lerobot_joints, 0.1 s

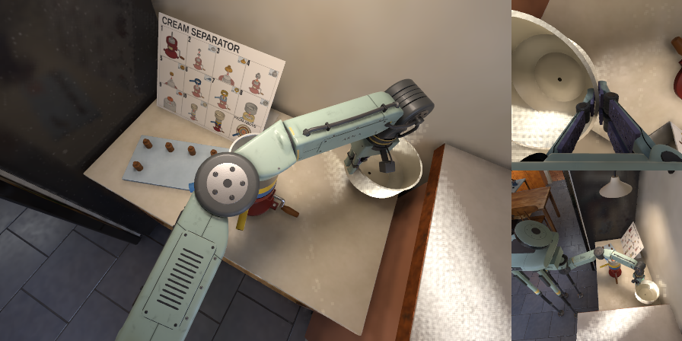R joints -19 105 100 53 -108 -90 -80, 893 -93 124, 2 -2 -100, -73 69 -3, 4. Torso joints 602. Base. Camera 473 -26 690, 38 23 -90, 58 -81 4
{"j1.pos": -18.9, "j2.pos": 105.0, "j3.pos": 99.6, "j4.pos": 52.9, "j5.pos": -108.0, "j6.pos": -89.9, "j7.pos": -79.6, "grip.pos": 3, "t1.pos": 602.2, "forward.pos": 0.0, "left.pos": 0.0, "turn_left.pos": 0.0}

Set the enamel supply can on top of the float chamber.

{"j1.pos": -19.8, "j2.pos": 104.9, "j3.pos": 98.8, "j4.pos": 54.1, "j5.pos": -107.7, "j6.pos": -88.9, "j7.pos": -80.0, "grip.pos": 0, "t1.pos": 613.9, "forward.pos": 0.1, "left.pos": 0.1, "turn_left.pos": 0.0}
